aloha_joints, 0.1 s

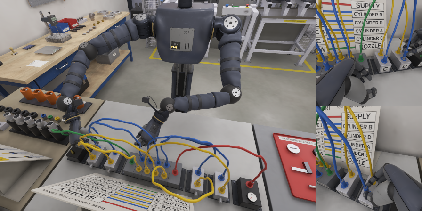R joints 73 51 -93 60 134 -37 -8, 662 -295 87, -9 62 -78, 100 6 -6, 2, tips 13 35 124, 16 58 125, 7 45 63, -10 43 56, -22 42 51. L joints 49 12 -71 85 18 -50 94, 580 -127 60, 6 -63 -78, -100 -8 -1, 10, tips 15 -29 124, 15 -65 125, 6 -43 74, -10 -40 66, -21 -39 60. Torso joints 765. Base. Camera 940 94 674, -69 -20 -70, -24 97 -4
[0.849, 0.206, -1.238, 1.489, 0.314, -0.874, 1.638, 0.11, 0.015, -0.029, 0.124, 0.015, -0.065, 0.125, 0.006, -0.043, 0.074, -0.010, -0.040, 0.066, -0.021, -0.039, 0.060, 1.274, 0.883, -1.621, 1.054, 2.344, -0.649, -0.138, 0.02, 0.013, 0.035, 0.124, 0.016, 0.058, 0.125, 0.007, 0.045, 0.063, -0.010, 0.043, 0.056, -0.022, 0.042, 0.051, 0.765, 0.000, 0.000, 0.000]

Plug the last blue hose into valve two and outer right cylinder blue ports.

[0.849, 0.205, -1.238, 1.488, 0.314, -0.873, 1.637, 0.11, 0.015, -0.029, 0.124, 0.015, -0.064, 0.125, 0.006, -0.043, 0.074, -0.010, -0.040, 0.066, -0.021, -0.039, 0.059, 1.258, 0.876, -1.608, 1.038, 2.352, -0.651, -0.155, 0.00, 0.015, 0.046, 0.121, 0.018, 0.046, 0.121, 0.007, 0.045, 0.063, -0.011, 0.043, 0.056, -0.022, 0.042, 0.051, 0.765, 0.000, 0.000, 0.000]
